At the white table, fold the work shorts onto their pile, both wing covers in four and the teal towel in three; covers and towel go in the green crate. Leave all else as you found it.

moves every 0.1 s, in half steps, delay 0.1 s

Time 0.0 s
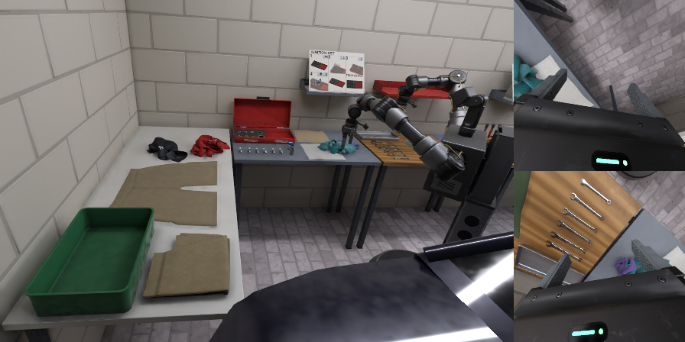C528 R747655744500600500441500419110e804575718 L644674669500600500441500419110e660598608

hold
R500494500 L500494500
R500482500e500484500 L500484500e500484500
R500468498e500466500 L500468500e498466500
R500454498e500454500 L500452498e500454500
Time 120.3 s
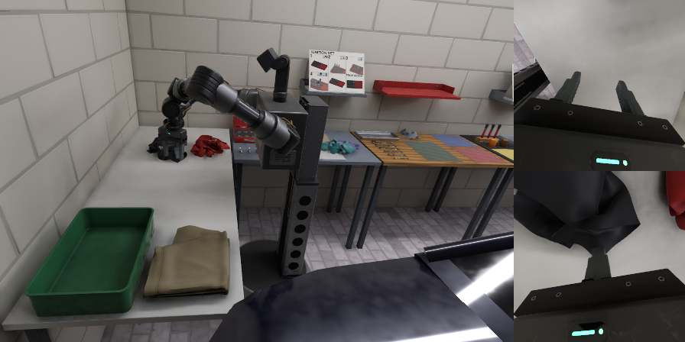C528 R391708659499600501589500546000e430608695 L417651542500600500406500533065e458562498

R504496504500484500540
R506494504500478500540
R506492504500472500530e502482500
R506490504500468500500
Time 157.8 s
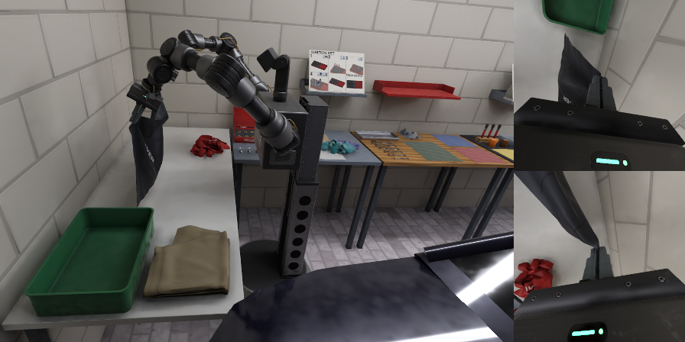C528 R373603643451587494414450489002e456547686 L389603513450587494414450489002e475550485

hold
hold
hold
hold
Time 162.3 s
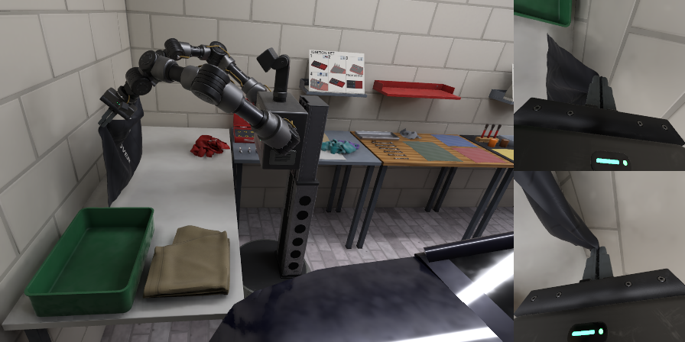C528 R345607645433574492426433491002e444559683 L361607510433574492426433491002e464559490

hold
hold
hold
hold
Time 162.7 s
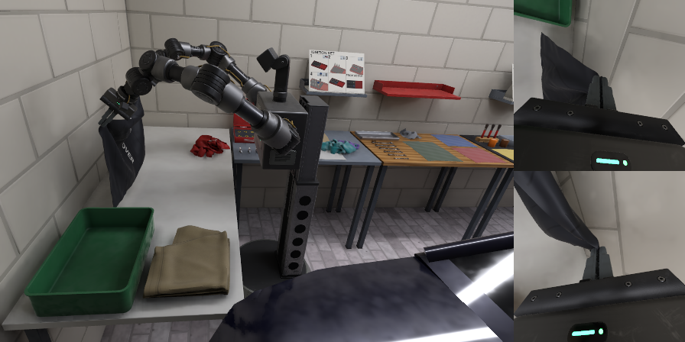C528 R345607645433574492426433491002e444559683 L361607510433574492426433491002e464559490

hold
hold
hold
hold
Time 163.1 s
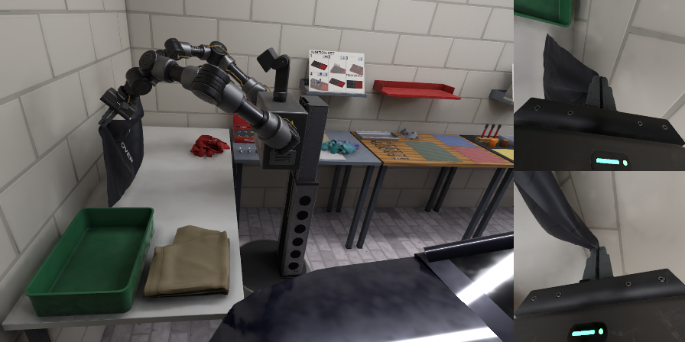C528 R345607645433574492426433491002e444559683 L362607510433574492426433491002e464559490

hold
hold
hold
hold
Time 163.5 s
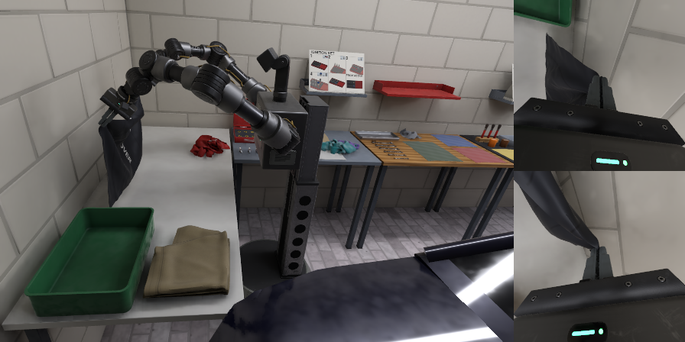C528 R345607645433574492426433491002e444559683 L362607510433574492426433491002e464559490

hold
hold
hold
hold
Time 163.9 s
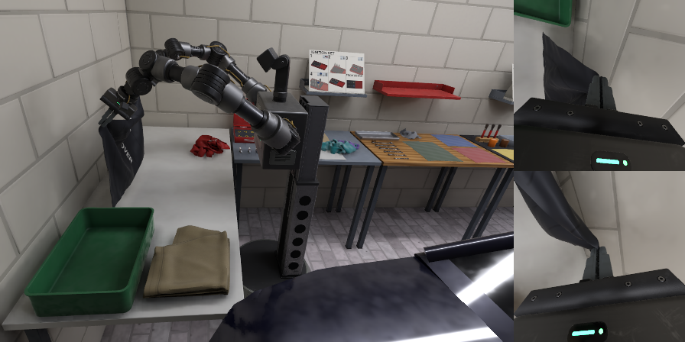C528 R345607645433574492426433491002e444559683 L362607510433574492426433491002e464559490

hold
hold
hold
hold
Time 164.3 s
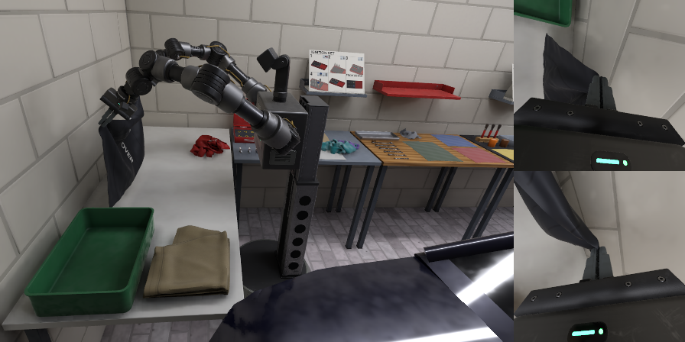C528 R345607645433574492426433491002e444559683 L362607510433574492426433491002e464559490

hold
hold
hold
hold
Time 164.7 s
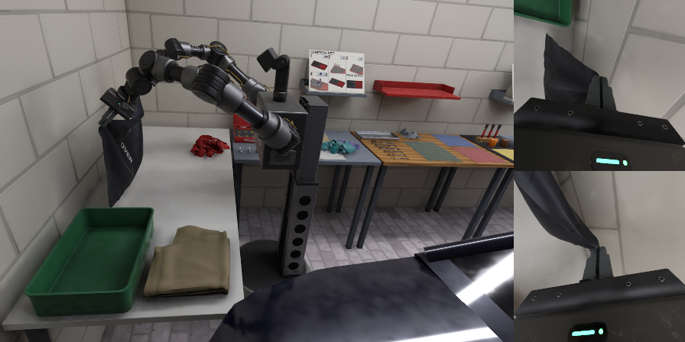C528 R345607645433574492426433491002e444559683 L362607510433574492426433491002e464559490

hold
hold
hold
hold
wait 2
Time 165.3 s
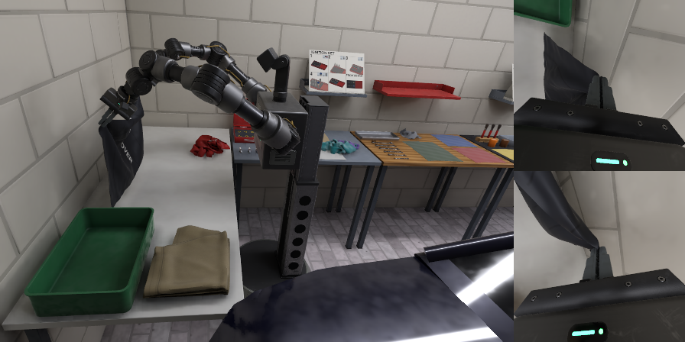C528 R345607645433574492426433491002e444559683 L362607510433574492426433491002e464559490

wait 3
R500506500 L502506498
R500516500 L502514496
R500526500502500498500 L500526492500500498500
R500532500 L500534490
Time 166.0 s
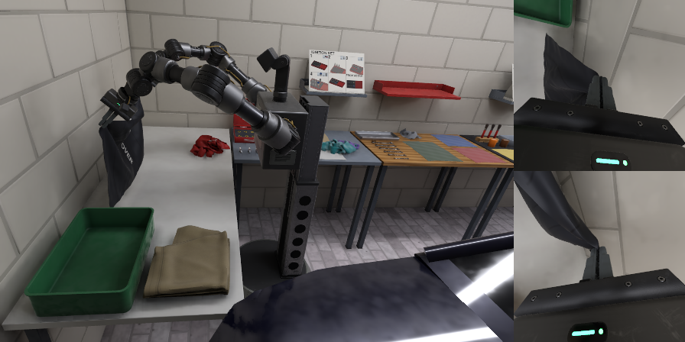C528 R345608645433574492426433491002e444560683 L362608509433574492426433491002e464559489

R500542498500500498500 L500542486500500496500
R502550498500500496500 L502550486502500496500
R504560500500498494500 L506558490502500494500
R510564502500498492500 L510564494500500492500
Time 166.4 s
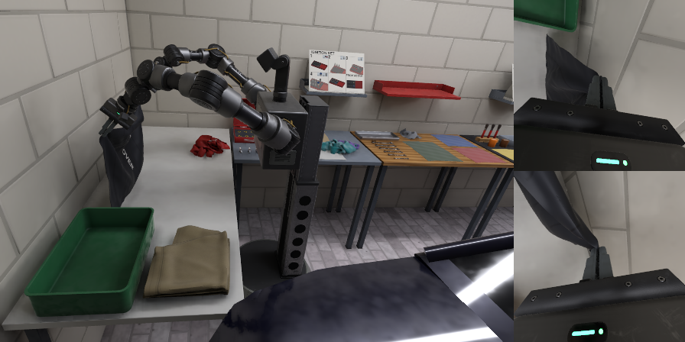C528 R345617645435576493425435491002e442563684 L362617507436576492425435491002e462564486

R522564504500500490500 L524564496500500490500e498516484
R536558504502500490500 L538558500502500490500
R548550506502500488500 L550550502502500490500
R556546504502500488500 L554546502502500490500
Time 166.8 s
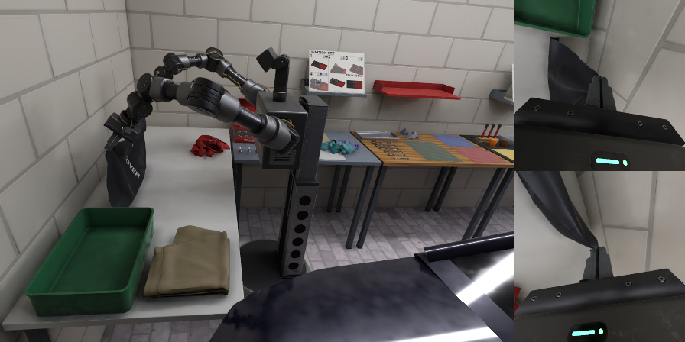C528 R349631646440580493421440490002e440567687 L366630506441580492421440490002e462568482

R558544506500500490500 L556544504500500490500
R556544506500500490500 L556544504500500488500
R556544508500500488500 L556544506502500488500
R556544506502500488500e508504516 L556544506502500488500e510506482
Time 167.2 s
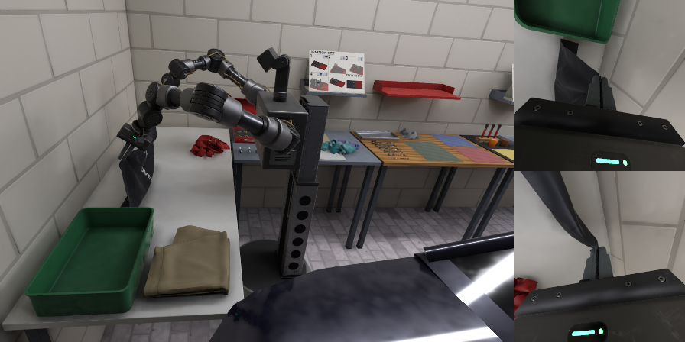C528 R361640647446584493417446490002e441569694 L378640507446584493416446490002e464570477

R554546504502500488500e506504514 L556546504502500488500e508506486
R554546504502500488500 L554546504502500488500
R556548506502500488500 L554548504502500488500
R554548508500500488500 L554546506500500488500
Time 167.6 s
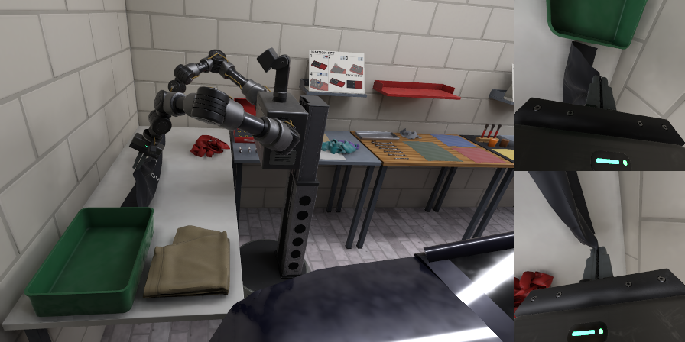C528 R372650648453588495412453489002e442571697 L390650508453588494412453489002e466572473

R556546508500500486500e498526522 L556546506500500486500
R558544506502500486500e496530520 L558544508502500486500
R556542506502500488500 L558544506502500488500
R556542504502500488500 L558542504502502488500
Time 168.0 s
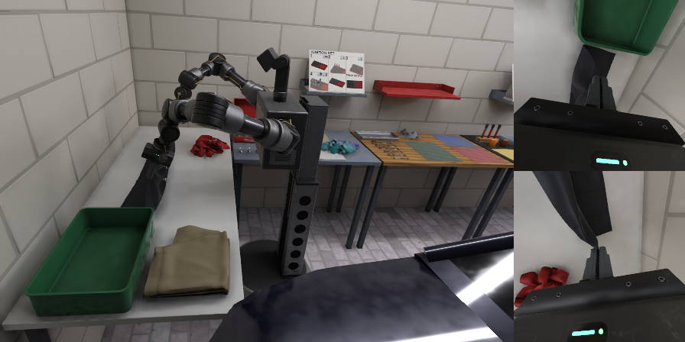C528 R384660650461592495409461489002e442576702 L402660510461592495409461488002e466575470

R558542506502500488500 L558542504502500486500
R560540506500500486500 L558540506500500486500e500506494
R560538506500500486500 L560538506500500488500
R562538508500500486500 L562536508502500488500
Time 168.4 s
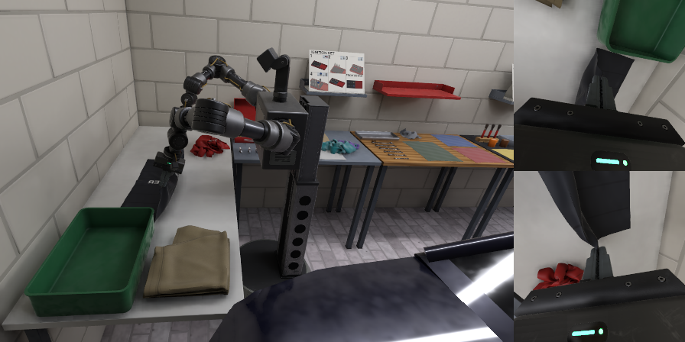C528 R396669651469595497406469488003e442579705 L414669511470595496405470488002e466578468

R562536506502500488500 L562536506502500486500
R564536504502500488500 L562536504502500486500
R564534506502500486500e500510506 L562536506502500488500
R562534508502500486500e500508506 L564534508502500488500
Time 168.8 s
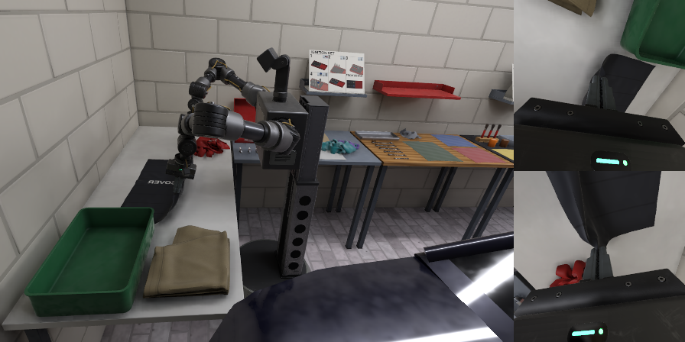C528 R410677653478597498403478488003e442583707 L427676513478598497403478488002e466581466

R562532508500500488500e500516508 L564532508500500486500
R566530506500500488500e498534516 L564530506500500486500
R566530508502500486500e496536514 L566530506502500486500
R564530508502500486500e496528506 L566530508502500488500
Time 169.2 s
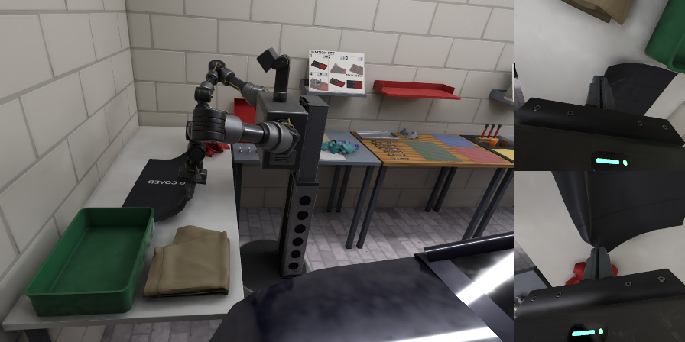C528 R423683655487599498402487488003e442587709 L440683514487599498402487488002e465585465

R560526506502500488500e498514506 L562526506502500488500
R556522504500500490500 L554522504502500490500
R548518504500498490500 L546518504500500490500
R538514504500500492500 L538514504500500492500e492504508
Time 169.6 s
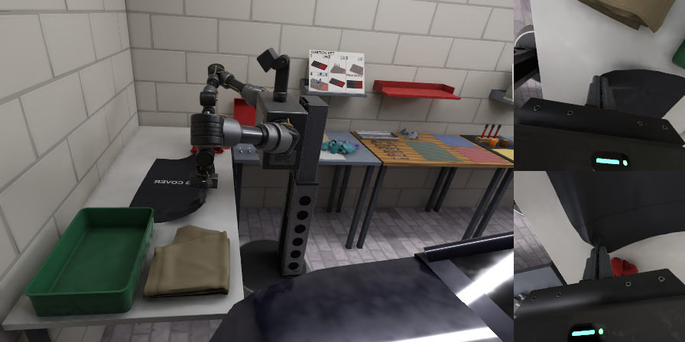C528 R436689657495600500401495488003e442592710 L453689516495600500401495487002e464589465

R528510504500500494500 L530510504500500494500
R520506502500500496500 L520506502
R512504500 L512504502502500498500
hold
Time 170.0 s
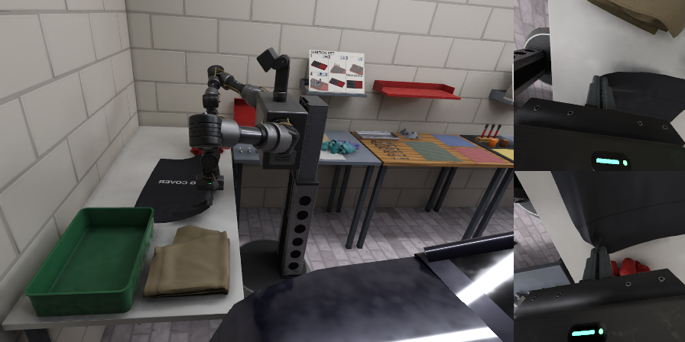C528 R442692657500600500401499488003e441593711 L460691517499600499401499487002e463590466

L500500500500500498500
hold
hold
hold
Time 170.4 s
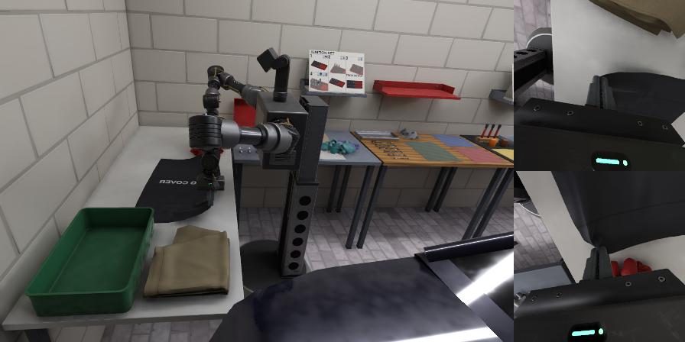C528 R443692657500600500401500488003e441594711 L460692517500600500401500487002e463590466

hold
R496498506 L498496498
R492498514 L496490498
R488496524 L496484500
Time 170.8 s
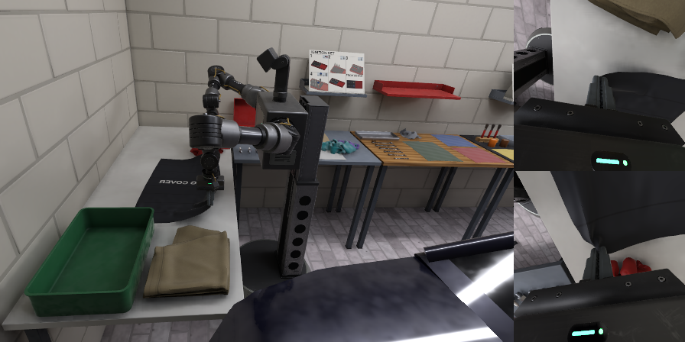C528 R442692658500600500401500488003e442594711 L460691517500600500401500488002e463590466

R484494528 L494480500
R476490524 L482472498
R470486516502500500500 L470466496
R466480506 L460464494
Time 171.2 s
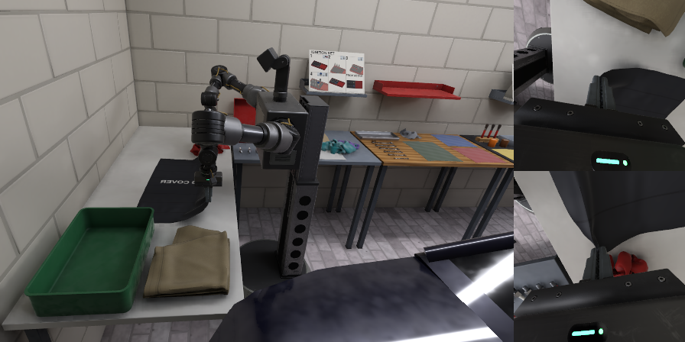C528 R438690663500600500401500488003e446594716 L457686516500600500401500488002e465586465

R464476500 L452464494
R464476496 L446470494
R464480496 L442476494
R460488498500500496500e492486484 L440486494e494490514
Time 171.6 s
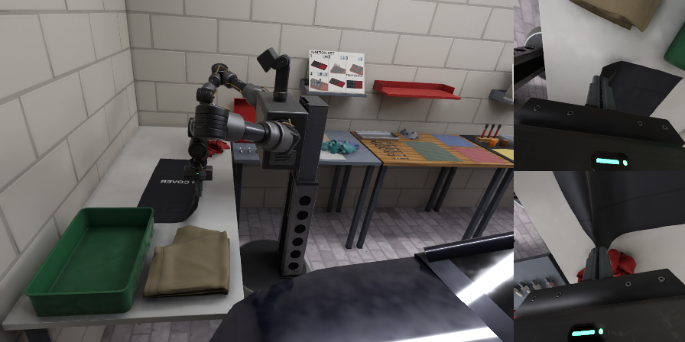C528 R430685663500600500401500488003e446591716 L447679515500600500401500487002e467582465

R456494498500500492500 L438494494
R454498496502500490500 L436498494500500498500
R454500494502500490500 L438500492
R454500496502500488500 L440500492500500498500
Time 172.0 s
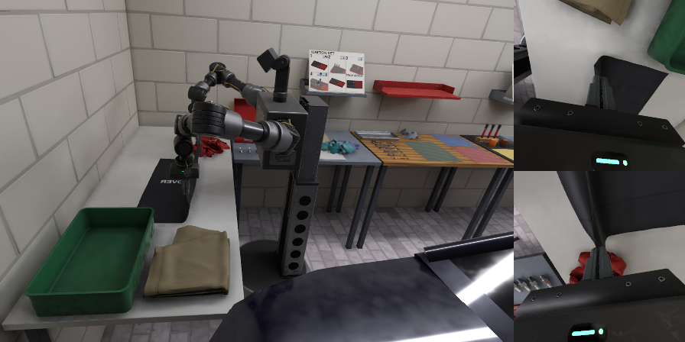C528 R421684662506600501401506488003e443589711 L433678513502600500401502487002e465581468

R454500496500500488500 L440500494
R454500496500500488500 L440500494500500498500
R452500496502500488500 L438500494e476500532
R454504496502500490500 L438506494500500498500
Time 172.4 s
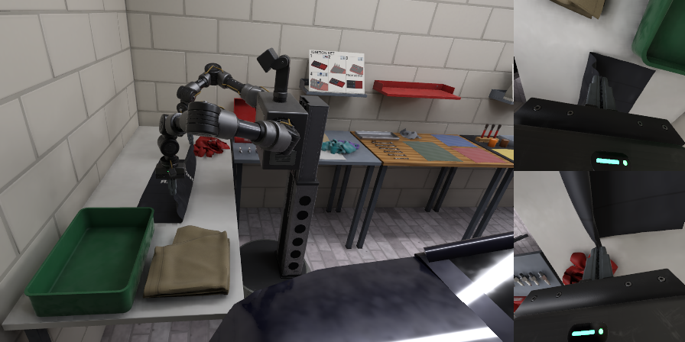C528 R411684661515599502402515488003e438590703 L421678512503600500401503488002e460582473

R454510496502500492500 L440512494
R456516496502500492500 L444520494500500498500
R458522496502500492500 L446526494e470538528
R460528496500500494500 L450536494500500498500e470548526
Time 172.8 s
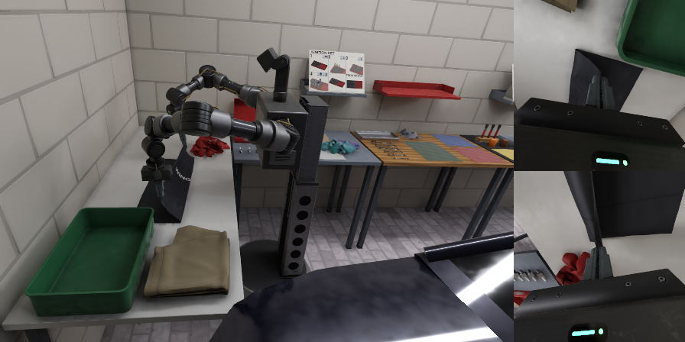C528 R401687660522598503403522488003e432592693 L408681510505600500401505488002e454585480

R462532496500500494500 L452542494e470542534
R466532496502500494500 L454542496
R468532496502500492500 L456540496500500500500
R468532498502500492500 L458542496e474552536
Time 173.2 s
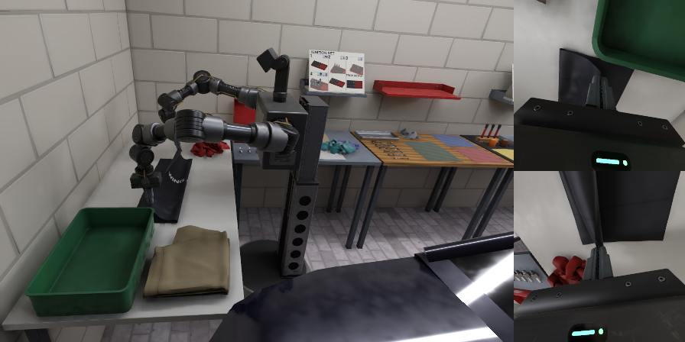C528 R394693659527596504404527488003e426598682 L398690509506600501401506488002e448594487

R466534498500500494500 L458544494500500500500e474556542
R470534496500500496500 L462546494
R476532498502500496500 L466540498
R482526500502500496500 L474536498
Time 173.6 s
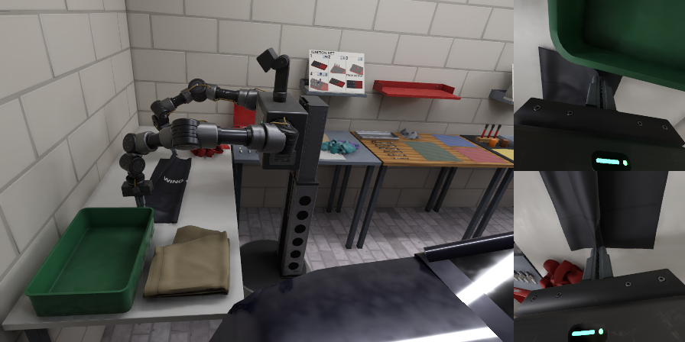C528 R387701658532595504406532489003e422606668 L389699508507600501401507488002e442604496

R484522498 L478530498e490542534
R488516498500498498500e498540460 L484524498e492538528
R492512498e500542464 L490518498
Re500530476
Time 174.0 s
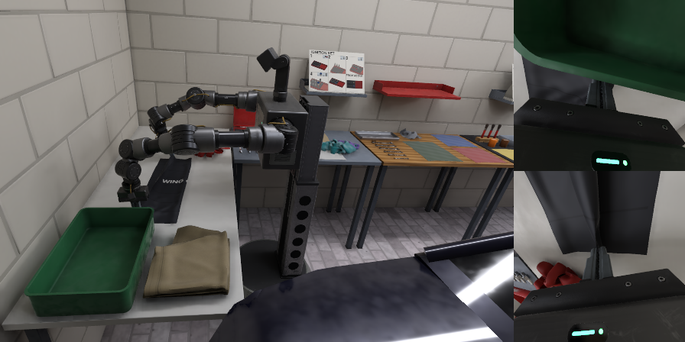C528 R384705658533594504407534488003e421615658 L385705507507600501401507488002e439613503

hold
hold
hold
L500500500
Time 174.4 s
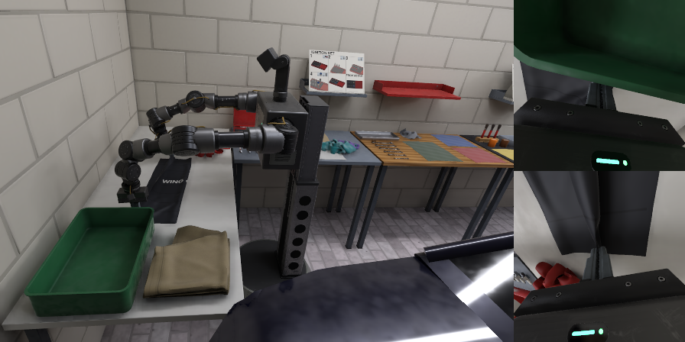C528 R384705657533594504407534488003e421619655 L385706507506600501401506488002e439614504

hold
hold
hold
R500502502500500500540 L500500500500500500540
R498508502500500504540 L498504500500500500540
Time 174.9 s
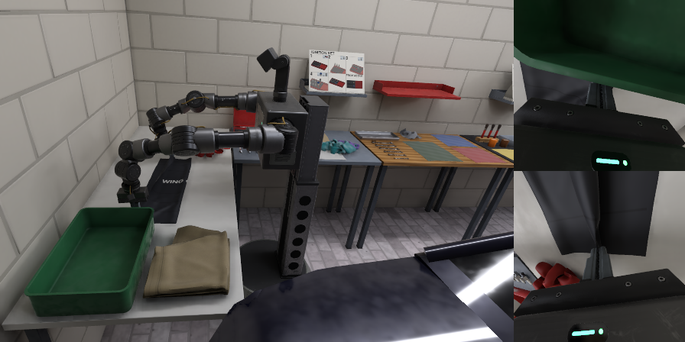C528 R383705657533594504407534488003e421619655 L385706507506600501401506488002e439614504

R492510500500500510540e500482538 L496506500500500500540
R488506500498500514540 L496504500500500500540
R488500498498500514533 L494500500500500500528
R490496498498500512500 L494496500
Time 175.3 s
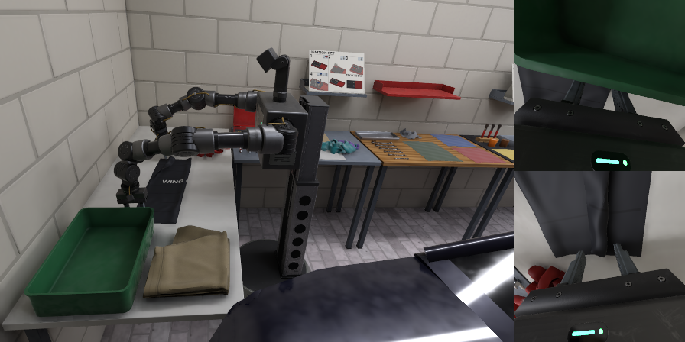C528 R382707658527596504404527488059e421616661 L384707507506600501401506488053e439616505

R490490498498500512500 L494494500
R492484498498502508500 L496486500
R496478498500502506500 L498478502500502502500
R498468498500502506500 L500466504500502504500
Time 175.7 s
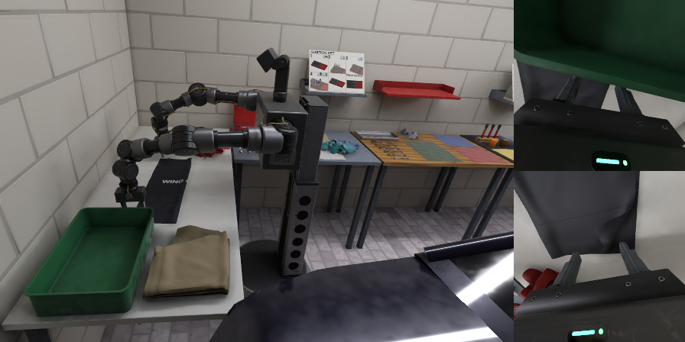C528 R380705657520598503403520488070e422612669 L382705507506600501401506488060e438616507

R498456498500502508500 L500456504500502506500
R498444498498504510500 L500444508498504506500
R496436498498506512500 L502436512498506508500
R494432496498514510500 L502432516498512506500
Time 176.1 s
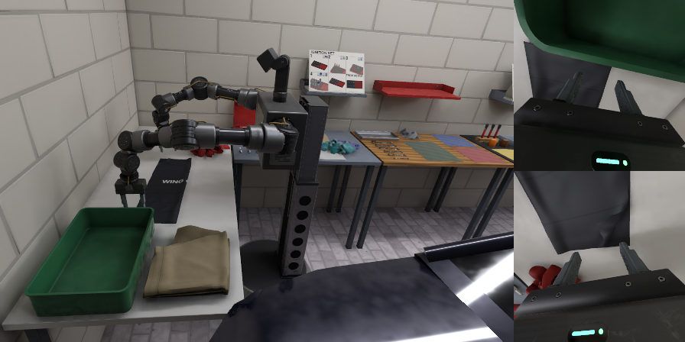C528 R379695657513599502401513491070e424605675 L382695509502600500400502490060e440608502

R496432490496524508500 L504432518496520504500
R496432482494532508500e514456522 L506432520492526502500
R496432480494534508500e516454520 L510432522492528502500
R496432474494536506500e516454512 L514432528492528502500
